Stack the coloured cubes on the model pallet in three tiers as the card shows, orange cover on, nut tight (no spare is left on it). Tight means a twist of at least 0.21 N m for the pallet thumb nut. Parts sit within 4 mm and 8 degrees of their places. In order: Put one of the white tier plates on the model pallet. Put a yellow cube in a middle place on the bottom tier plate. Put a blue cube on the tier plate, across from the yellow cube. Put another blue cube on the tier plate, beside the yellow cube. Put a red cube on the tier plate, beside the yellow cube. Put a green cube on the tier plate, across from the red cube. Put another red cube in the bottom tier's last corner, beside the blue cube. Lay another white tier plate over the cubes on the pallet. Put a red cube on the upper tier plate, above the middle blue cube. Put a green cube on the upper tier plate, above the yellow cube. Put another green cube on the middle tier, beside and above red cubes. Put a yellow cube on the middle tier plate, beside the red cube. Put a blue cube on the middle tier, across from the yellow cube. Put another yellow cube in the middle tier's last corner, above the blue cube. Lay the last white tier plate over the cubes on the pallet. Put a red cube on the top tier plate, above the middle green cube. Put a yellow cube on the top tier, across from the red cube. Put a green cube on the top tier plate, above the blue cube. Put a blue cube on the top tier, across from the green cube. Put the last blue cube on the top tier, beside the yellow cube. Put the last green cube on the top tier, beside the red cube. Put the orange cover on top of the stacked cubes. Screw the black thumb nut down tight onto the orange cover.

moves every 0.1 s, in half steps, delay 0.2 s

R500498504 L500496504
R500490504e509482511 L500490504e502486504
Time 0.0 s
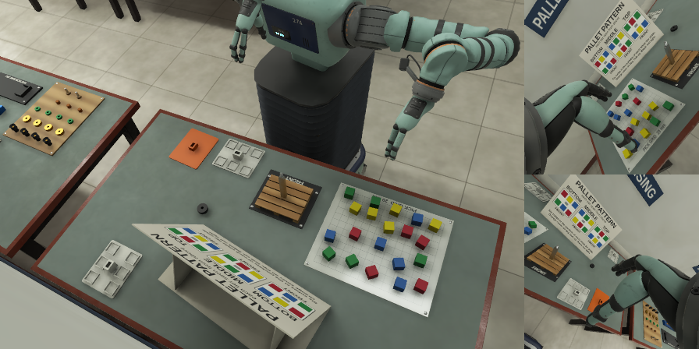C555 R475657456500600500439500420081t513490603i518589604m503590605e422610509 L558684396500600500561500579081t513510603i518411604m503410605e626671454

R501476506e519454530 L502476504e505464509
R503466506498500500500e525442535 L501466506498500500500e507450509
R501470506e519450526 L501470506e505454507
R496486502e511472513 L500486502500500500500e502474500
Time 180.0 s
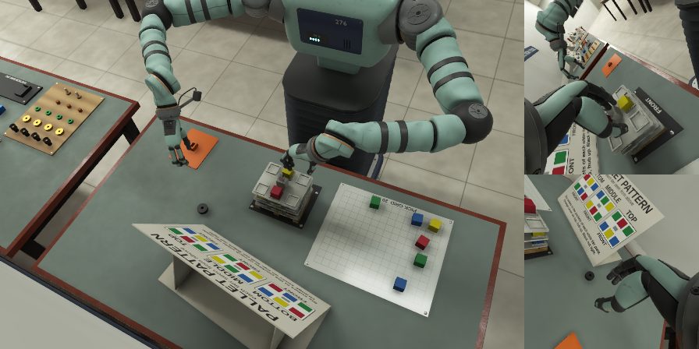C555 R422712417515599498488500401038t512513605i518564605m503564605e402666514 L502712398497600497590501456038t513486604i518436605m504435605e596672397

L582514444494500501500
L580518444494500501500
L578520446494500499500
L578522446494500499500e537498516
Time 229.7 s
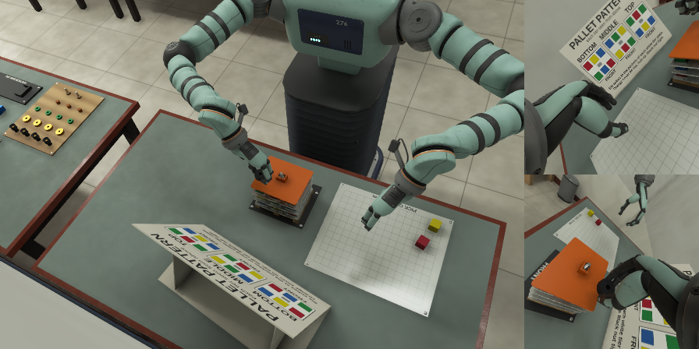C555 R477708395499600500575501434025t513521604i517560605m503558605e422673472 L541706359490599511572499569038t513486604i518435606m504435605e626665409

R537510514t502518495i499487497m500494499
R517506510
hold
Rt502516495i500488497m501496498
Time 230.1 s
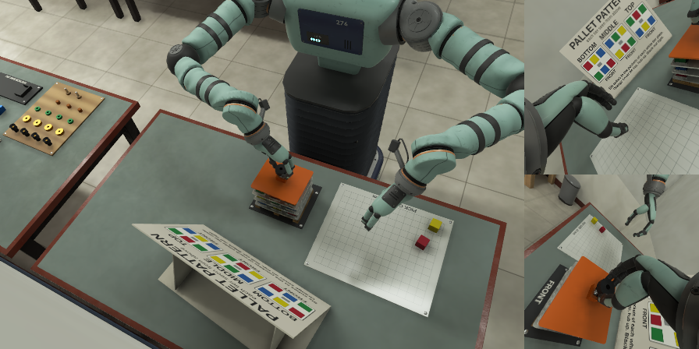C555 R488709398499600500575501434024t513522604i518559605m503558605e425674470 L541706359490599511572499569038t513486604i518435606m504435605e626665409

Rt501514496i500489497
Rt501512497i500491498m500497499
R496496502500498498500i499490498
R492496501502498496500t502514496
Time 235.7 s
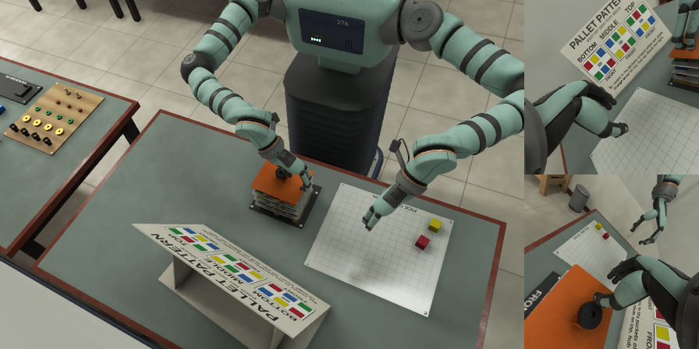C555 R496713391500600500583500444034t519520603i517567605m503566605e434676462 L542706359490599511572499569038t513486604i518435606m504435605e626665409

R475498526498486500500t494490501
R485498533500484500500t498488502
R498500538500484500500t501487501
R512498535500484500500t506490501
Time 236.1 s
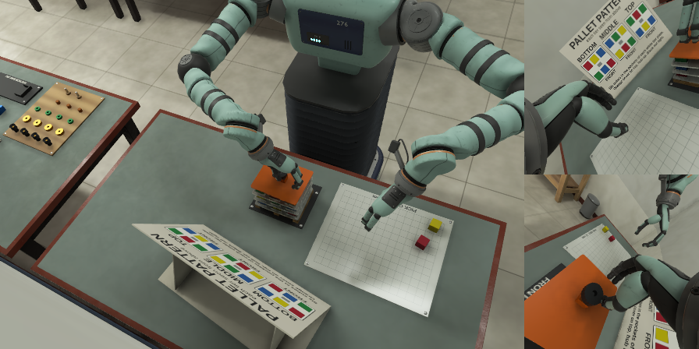C555 R490713393500600500589500454035t507519603i517567605m503566605e432677464 L541706359490599511572499569038t513486604i518435606m504435605e626665408

R523498530502484500500t508495501
R530496519502486500500t509500501
R531496507500486500500t508505501
R529498493500484500500t506509500
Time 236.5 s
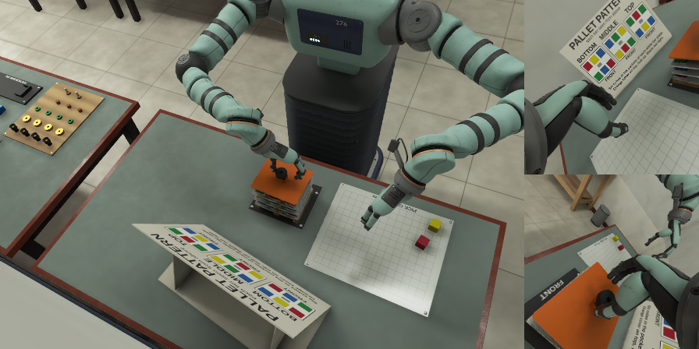C555 R493713399500600500594500465051t509503604i517567605m503566605e430678466 L541706359490599511572499569038t513486604i518435606m504435605e626665409

R522498482500484500500t502511500
R509498475500484500500t497513500
R497498472500484500500t492511500
R482498476500484500500t489506500
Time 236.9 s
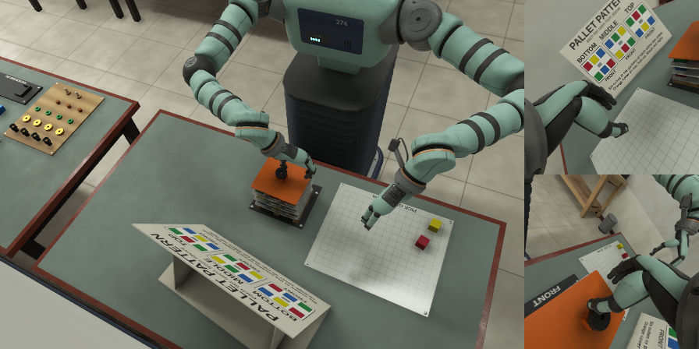C555 R498713398500600500597500476046t524508604i517567605m503566605e436679462 L541706360490599511572499569038t513486604i518435606m504435605e626665409

R471500485500484500500t488500500
R468500501498484500500t490495500
R468500515498484500500t493491501
R475498528500486500500t497488501
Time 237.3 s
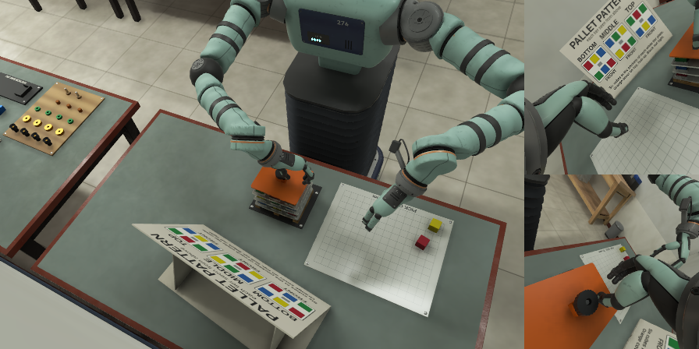C555 R495713393500600501599500488031t513523603i517567605m503566605e441677458 L542706359490599512572499569038t513486604i518435606m504435605e626665408

R484498535500486500500t501488501
R496498536500490500500t505491501
R511498535t508496501
R523496526t510500501
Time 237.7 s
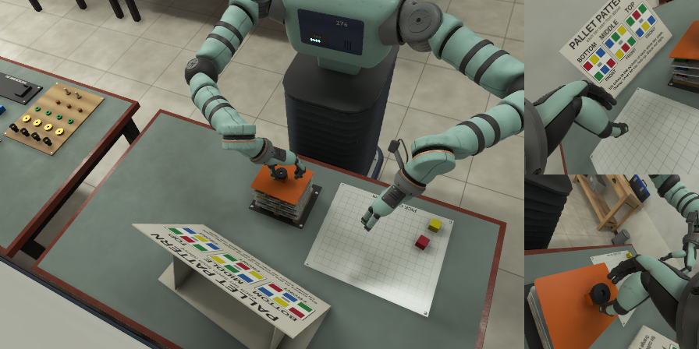C555 R491713398500600500600500499044t504510604i517567605m503566605e437678460 L541706359490599511572499569038t513486604i518435606m504435605e626665409

R531496513t509505501
R532498499t507509500
R528498485t503512500
R521498472500498500500t498513500
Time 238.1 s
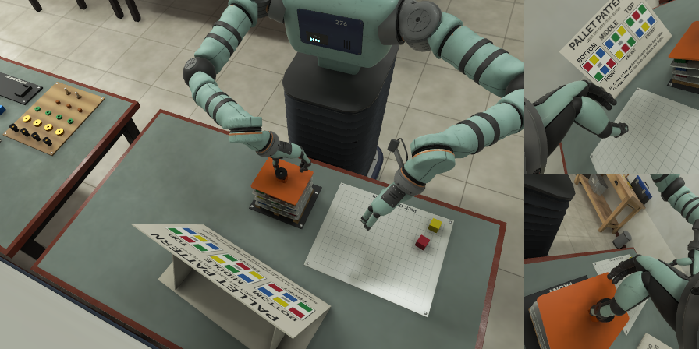C555 R495713402500600500600500500052t516502604i517567605m503566605e436679462 L541706360490599511572499569038t513486604i518435606m504435605e626665409

R512498463t495511500
R492498457t491506500
R474500459t491501500
R466498482t492498500
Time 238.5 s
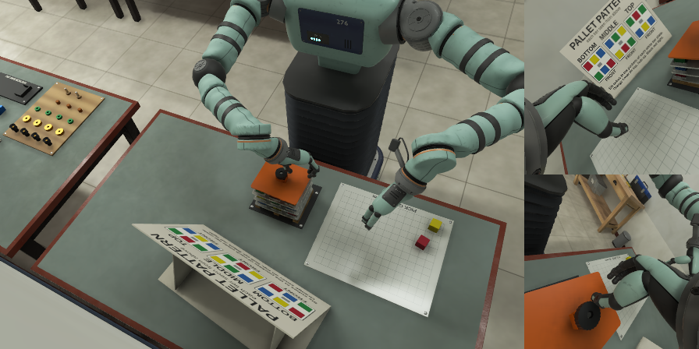C555 R499713396500600500600500501037t520517604i517567605m503566605e443678457 L542706360490599511572499569038t513486604i518435606m504435605e626665409

R465494511t496496500
R472494535t499495501
R483496547
R491498531
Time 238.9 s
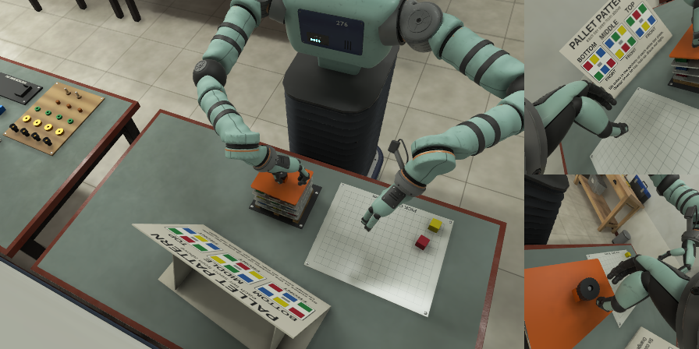C555 R492713393500600500600500501039t512515604i517567605m503566605e443677457 L541706359490599511572499569038t513486604i518435606m504435605e626665409

R499498514t505501500
Rt505502500
Rt505503500
Rt505504500
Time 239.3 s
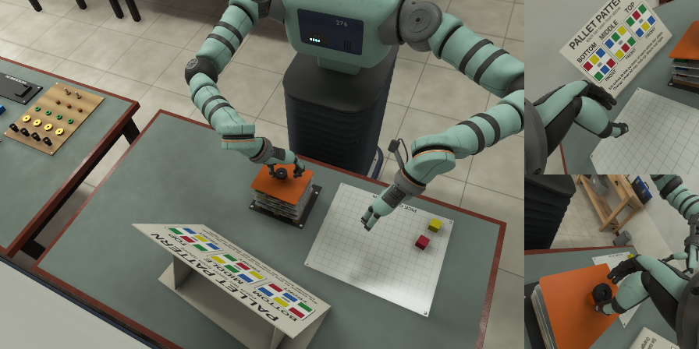C555 R490714398500600500600500501045t510509605i517567605m503566605e437679461 L541706359490599511572499569038t513486604i518435606m504435605e626665409

Rt505505500
Rt505506500
Rt505507499
hold
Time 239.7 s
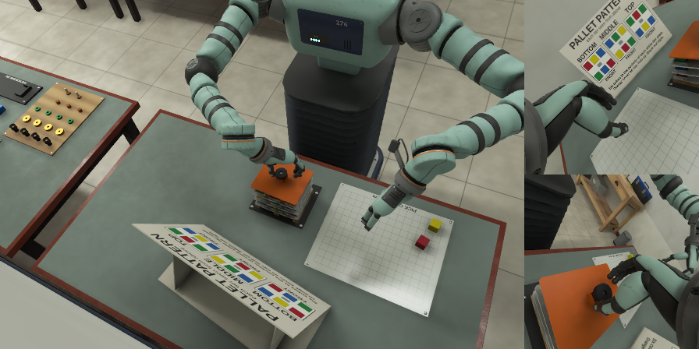C555 R490714398500600500600500501045t512509605i517567605m503566605e437679461 L541706359490599511572499569038t513486604i518435606m504435605e626665409

Rt503507499
Rt502508500
hold
R507496511
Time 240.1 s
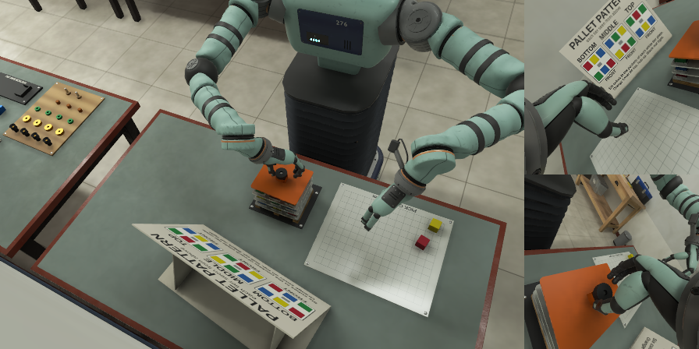C555 R490714398500600500600500501044t514510604i517567605m503566605e437679461 L541706359490599511572499569038t513486604i518435606m504435605e626665409

R512498523t502508499
R521498526t502510499
R530496519t501511499
R536496506t499510499
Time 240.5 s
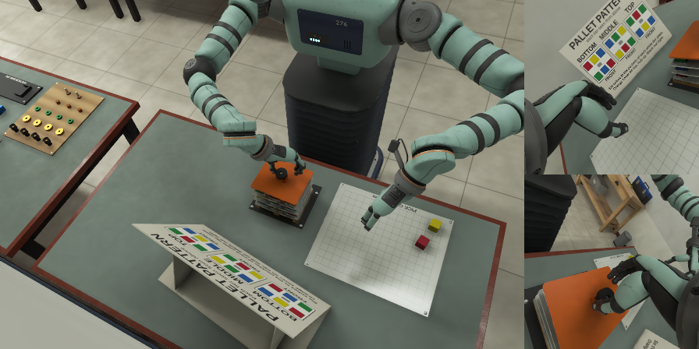C555 R491714401500600500600500501045t515509605i517567605m503566605e436679462 L541706359490599511572499569038t513486604i518435606m504435605e626665409

R537498492t497508499
R529498475t496502500
R520496460t497496501
R500496460t498493501
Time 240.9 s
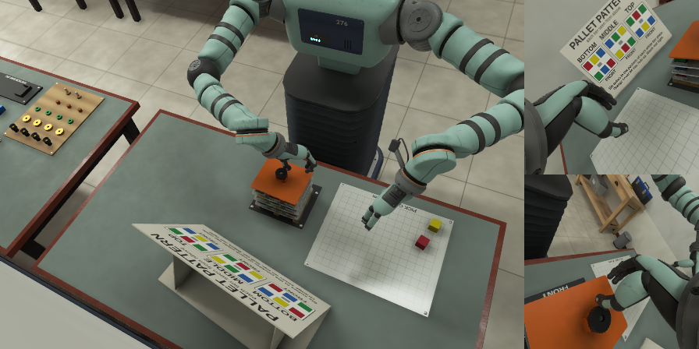C555 R499714400500600500600500501035t515519604i517567605m503566605e438680460 L541706359490599511572499569038t513486604i518435606m504435605e626665409

R473496465
R462496482
R460496502
R468498523
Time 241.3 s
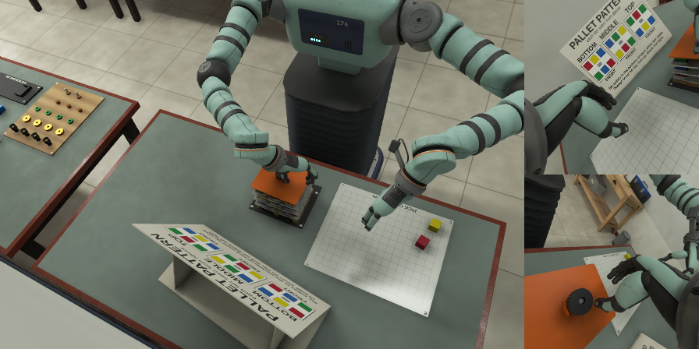C555 R497714392500600501600500501041t513513605i517567605m503566605e446678455 L541706359490599511572499569038t513486604i518435606m504435605e626665409

R480498542
R488496539e466504521
R496496522t503501500e485498509
Rt505502500
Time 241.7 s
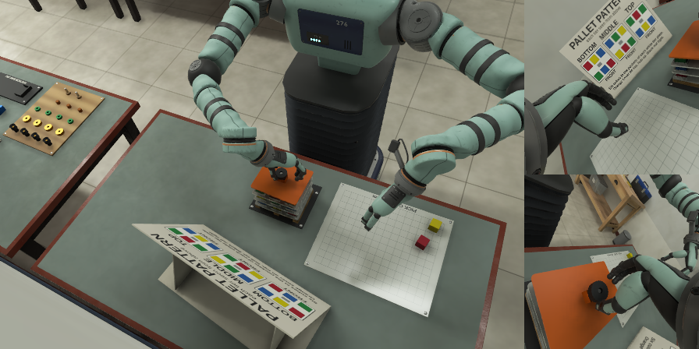C555 R491714397500600499600500501043t509510604i517567605m503566605e439679459 L541706359490599511572499569038t513486604i518435606m504435605e626665409

Rt506503500
Rt506504500
Rt505505500
Rt505506500
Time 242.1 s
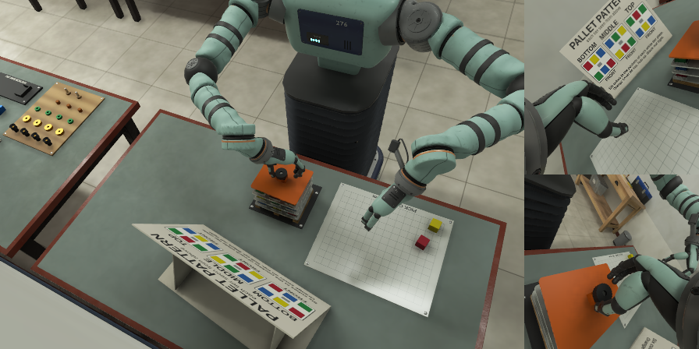C555 R490714398500600500600500501045t511509604i517567605m503566605e437678461 L541706359490599511572499569038t513486604i518435606m504435605e626665409

Rt504507500
Rt504507500
Rt503508500
hold
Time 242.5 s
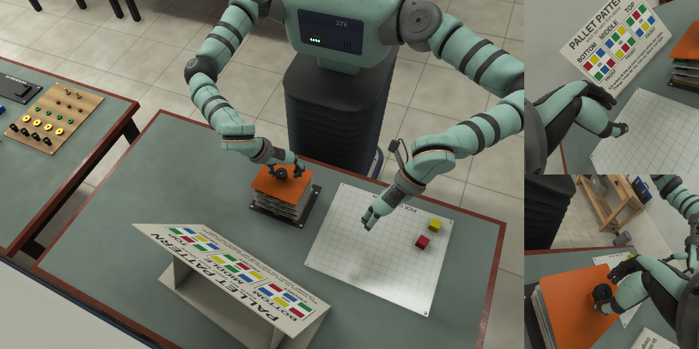C555 R490714398500600500600500501045t513509605i517567605m503566605e437678461 L541706359490599511572499569038t513486604i518435606m504435605e626665409

Rt503508499
R502496504500498500500t501503500i500497500m500496500
R496496504500484500500t500501500i500491500m500491500
R490496503500468500500t500503500i500498500m500499500
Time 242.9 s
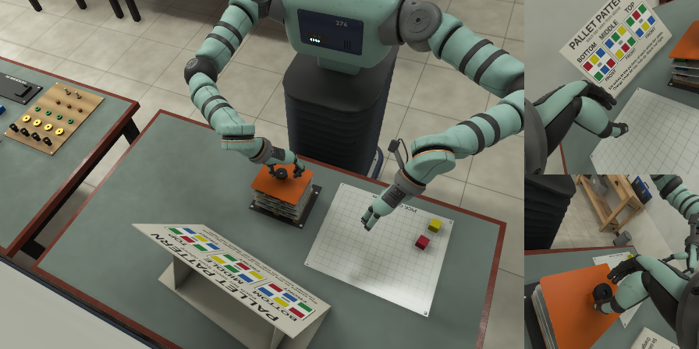C555 R490714398500600500600500501044t513510605i517566605m503566605e437678461 L541706359490599511572499569038t513486604i518435606m504435605e626665409

R488496503500462500500t500510499i500497499m500500499
R490496501500464500500t501523495i500490497m500496498
R494498501500466500500t502531491i500482495m501490497
R498496504500472500500t499497501i500502501m500496501
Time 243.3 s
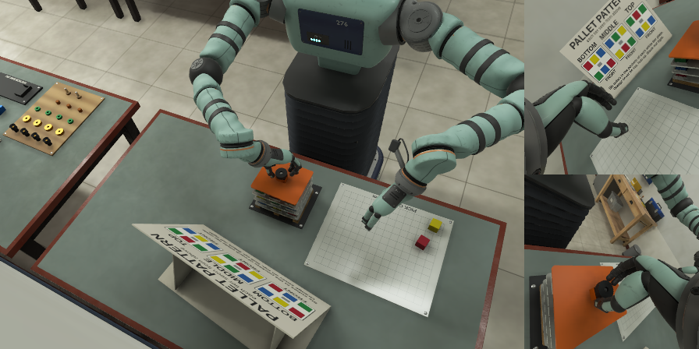C555 R488714398500600500597500525034t513516604i517561605m503562605e441677458 L541706359490599511572499569038t513486604i518435606m504435605e626665409

R500496504500490502500t499498501i500501501m500502502
R500496504500510502500t500510498i499493499m500499500
R500498504498532500500t502524493i499485496m500495498
R498498504498550500500t503528489i499482494m500492496
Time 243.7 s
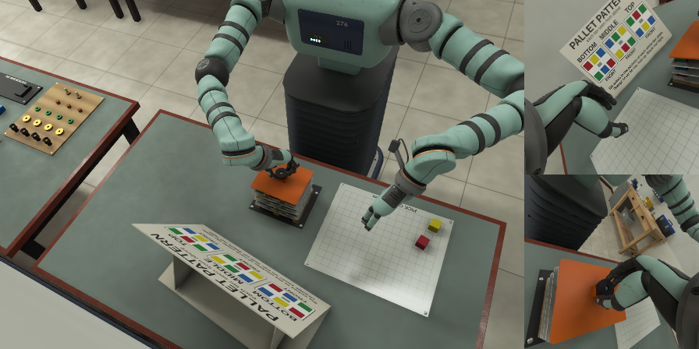C555 R488713398500600500593500537029t513518604i518561605m503559605e446675455 L541706359490599511572499569038t513486604i518435606m504435605e626665409

R498496502500570500500t503527490m500493498
R500496502500586500500t503528490i500480494m501491498
R500496502498592498500
R500498502498594498500m501492497
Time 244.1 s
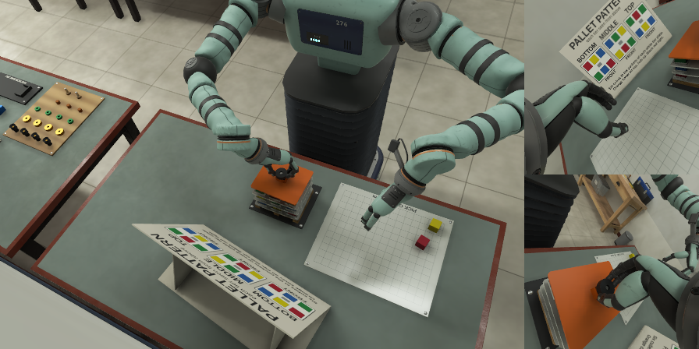C555 R487714398499600500600501493024t514522604i517559605m503557604e436678461 L541706359490599511572499569038t513486604i518435606m504435605e626665409

R500498502500592498500i498482494
R500498502500592498500t504526490i497483494m500493497
R500496502500592500500t504524491i497485495m500494498
R500496502500592500500
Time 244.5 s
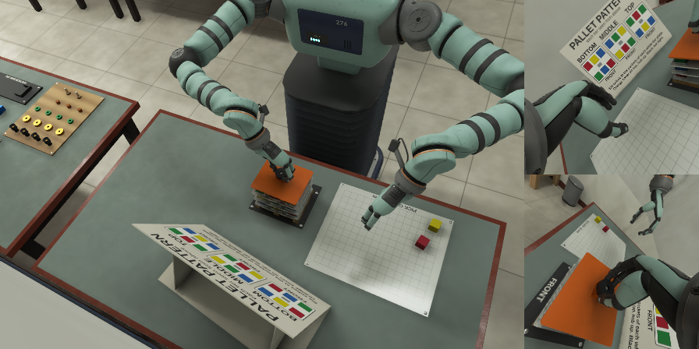C555 R487714398499600501571501429023t512521604i520558605m504557605e425677470 L541706360490599511572499569038t513486604i518435606m504435605e626665409

R500498502498594500500t504523492
R500496502498594500500t504524492
R500496502500594500500
R500496500500588500500
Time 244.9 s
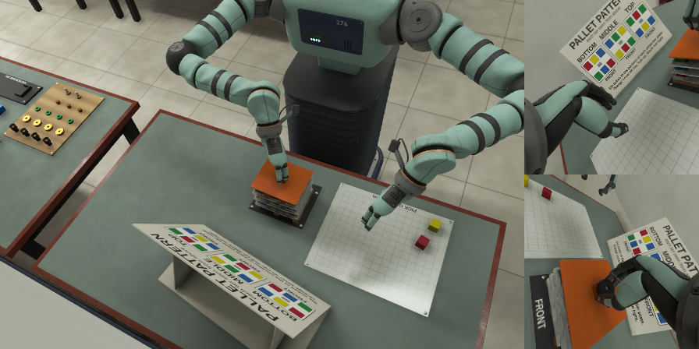C555 R487714398500600500507500400024t513521604i518558605m503557605e426670468 L541706359490599511572499569038t513486604i518435606m504435605e626665408

R500496500498562500500
R500496502500536502500
R498496502502518502500
hold
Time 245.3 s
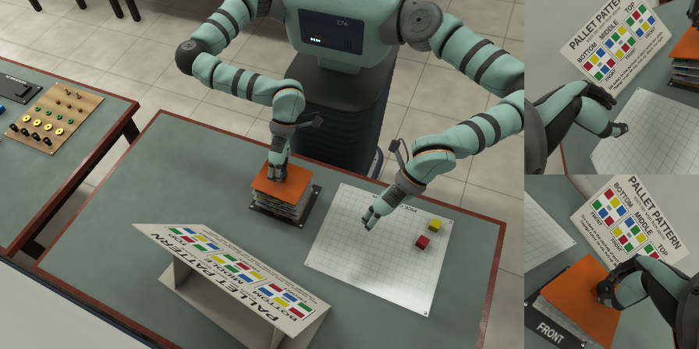C555 R488714398500600499453500412024t512521604i518558605m503557605e434664460 L541706359490599511572499569038t513486604i518435606m504435605e626665408

hold
R498496502500500500500t504518495i499489497m500496499
Rt501505499i500497499m500499500
Rt500499500i500501500m500501500
Rt500499500i500501500m500501500
Rt500499500i500502500m500502500
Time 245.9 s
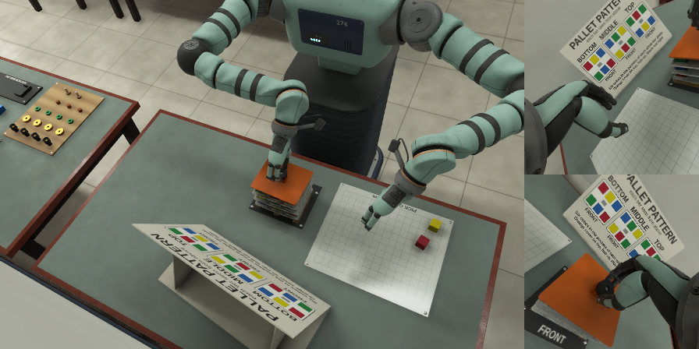C555 R488713398500600500449499414026t512519605i518558605m503557605e436663459 L541706359490599511572499569038t513486604i518435606m504435605e626665408

R500496502500498500500t500499500i500503500m500503500
R500496502500492500500t501494499i500506500m500507500
R500498504500484500500t501492499i500507500m500507500
R500498504500480500500t501494500i500504500m500506500
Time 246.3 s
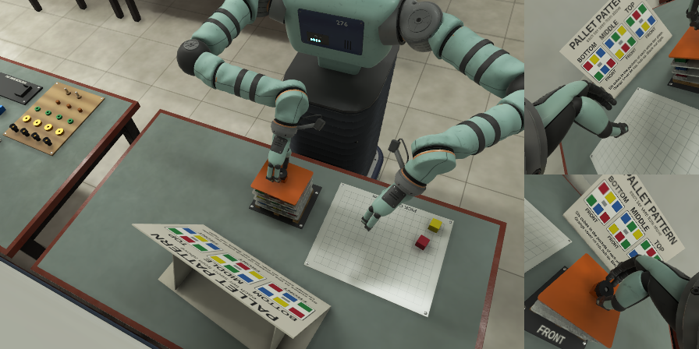C555 R488713398499600500450500413031t512517605i518561605m503560605e436663459 L541706359490599511572499569038t513486604i518435606m504435605e626665409

R500498504500474498500t500498500
R500498504500444498500
R500498502500414500500t500502500
R498498502500400500500
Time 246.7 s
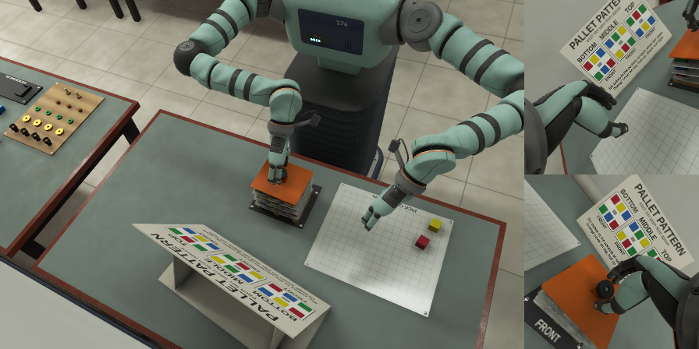C555 R488714398500600500469500405043t513511604i518566605m503566605e433665461 L541706359490599511572499569038t513486604i518435606m504435605e626665409

R498496504500398500500
R498496502500398498500
R498496500500398498500
R498496500498398498500
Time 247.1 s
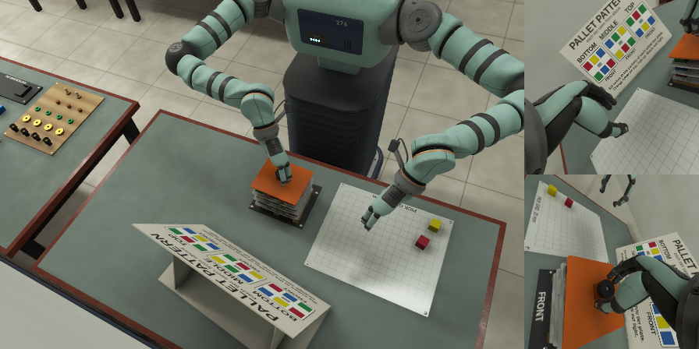C555 R488714398498600501543502410042t513512604i518566605m503567605e425672469 L541706359490599511572499569038t513486604i518435606m504435605e626665409

R500498502500398498500e537530474
R502498504502398498500
R502496504500398498500
R502496502500398500500
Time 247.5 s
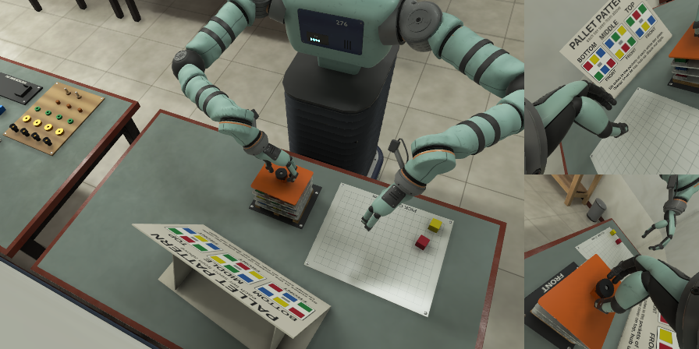C555 R487714398499600500594501467042t513512604i518566605m503567605e428677467 L541706359490599511572499569038t513486604i518435606m504435605e626665409

R500496502500404500500
R500496504500440500500
hold
hold
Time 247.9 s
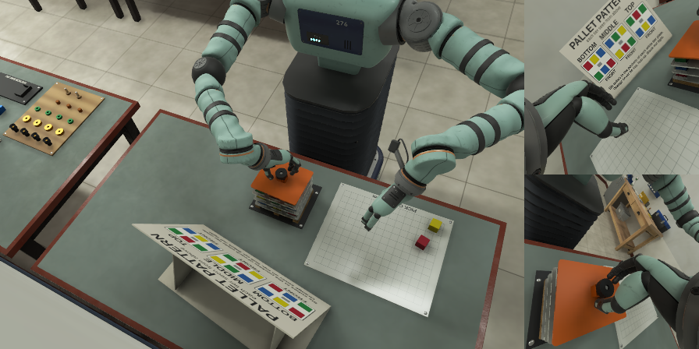C555 R488714398501600500593499538042t513512604i518566605m503567605e443675456 L541706359490599511572499569038t513486604i518435606m504435605e626665409

R498496504500500502500
hold
Rt500503500i500497500m500497500
Rt500508500i500492500m500492500
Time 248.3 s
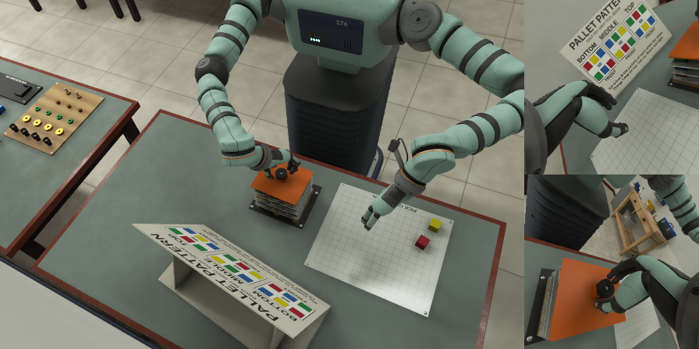C555 R487713398500600500591500541042t513512604i518566605m503567605e446674455 L541706359490599511572499569038t513486604i518435606m504435605e626665409

R500496504t500503500i500496500m500496500
Rt500508499i500495499
R500498504500502500500t501518496i499490498m500495499
R500498504500506500500t502527491i499483495m501491497
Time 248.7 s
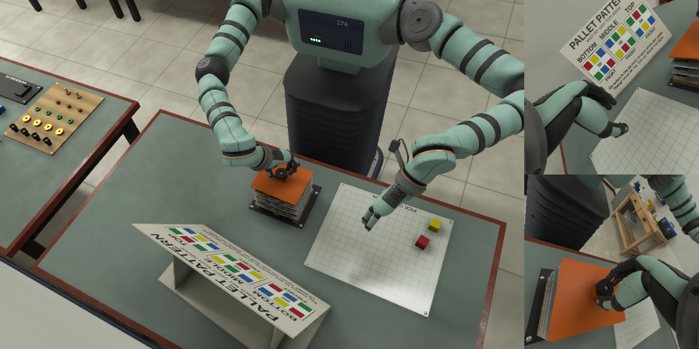C555 R488713398500600500591500541032t513517604i518561605m503561605e446674455 L541706359490599511572499569038t513486604i518435606m504435605e626665409

R500498504500514500500t503526491i499483495
R500498504500530500500t503526490i499481494m500493497
R500496504500548500500m500493498
R500496504500568500500
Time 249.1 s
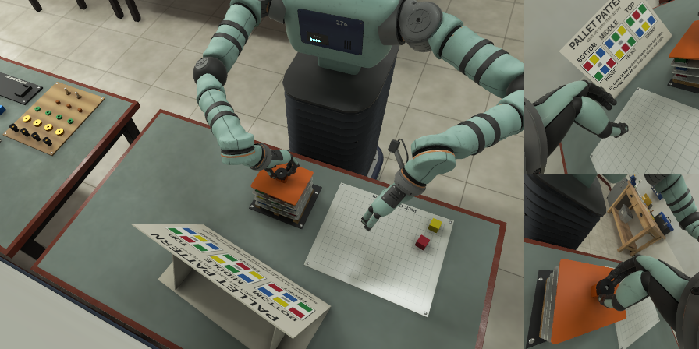C555 R487714398500600500594500533024t512522604i518559605m504558604e444675456 L541706359490599511572499569038t513486604i518435606m504435605e626665409

R500498502500586500500t506526490
R500498502498592500500
R500498502498592498500
R500498502498592498500
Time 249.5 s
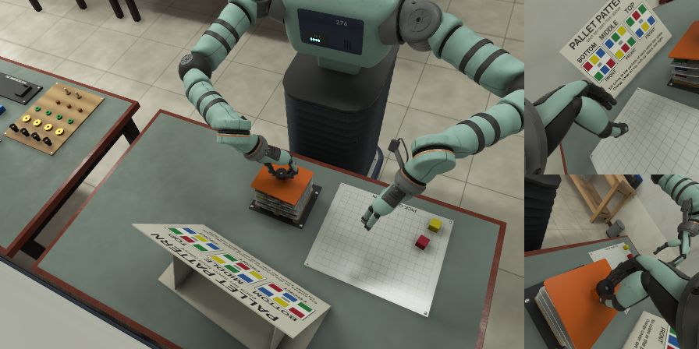C555 R487714398499600501597502477024t510522604i517559605m504558604e433677463 L541706360490599511572499569038t513486604i518435606m504435605e626665409

R500498502498592498500
R500496502500594498500t511526490
R500496502500594500500
R500496500498594500500t515526490
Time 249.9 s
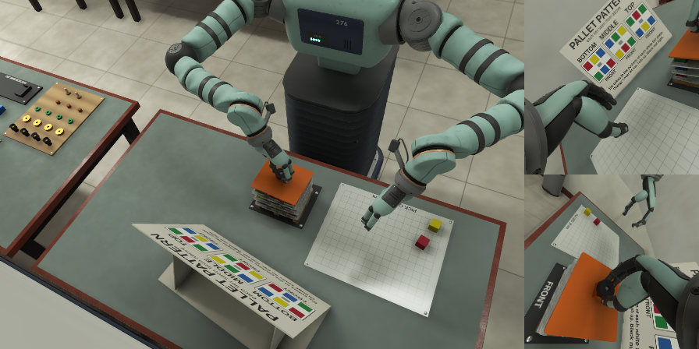C555 R488714398499600500559501419022t506523603i518558605m503557604e424673470 L541706359490599511572499569038t513486604i518435606m504435605e626665409

R504496504498594500500
R508496505500594500500t517524490i500482494m500498499
R512494503500590500500t510523492i500481494m500495499
R516494502500568500500t510518494i500484496m500497500
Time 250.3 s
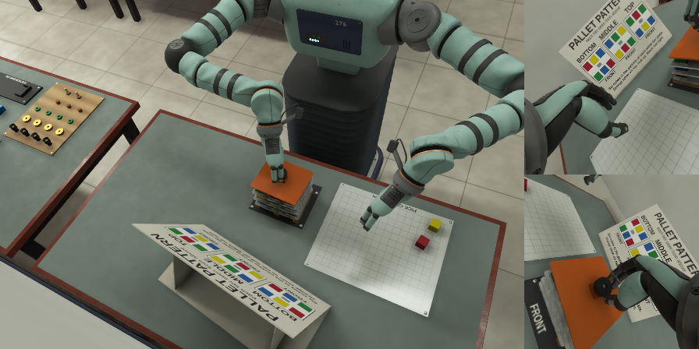C555 R486714398500600500491500400014t505528602i517557604m504552602e427667467 L540706359490599511572499569038t513486604i518435606m504435605e626665409

R516494500500540502500t510514496i499486496
R514494503502518502500t510503500i499489497m500500501
Rt511498503i499492498m500501501
Rt511494504i499494499m500502501
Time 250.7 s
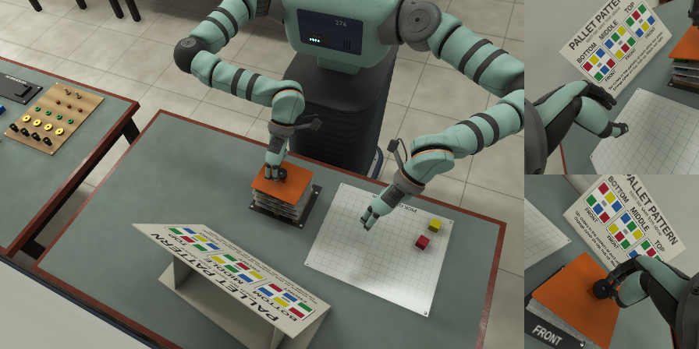C555 R486714398500600499450499414000t502539598i518554605m504550603e435661460 L541706359490599511572499569038t513486604i518435606m504435605e626665409

Rt511492504i500496499m500502501
Rt508492504i500496499m500502501
Rt507488505i500500499m500505501
R512496503t506480505i500508500m500511501
Rt505474505i500512500m500515501
